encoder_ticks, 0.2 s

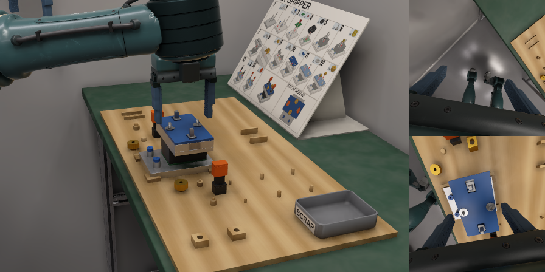R joints 108 60 -110 103 -82 84 -13, 454 -305 116, 0 0 -100, 81 -58 0, 90. L joints 116 35 -98 87 -70 98 -128, 489 169 255, 0 0 -100, 0 -100 0, 110. Torso joints 328. Base. Camera -305 -877 484, 75 52 -40, 57 -82 1
3281,2730,799,3222,1115,3003,1898,90,3363,2445,930,3034,1257,3160,589,110,328,0,0,2048

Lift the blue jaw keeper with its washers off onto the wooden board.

3280,2727,771,3225,1109,2975,1900,90,3364,2445,930,3034,1257,3161,589,110,328,0,0,2048
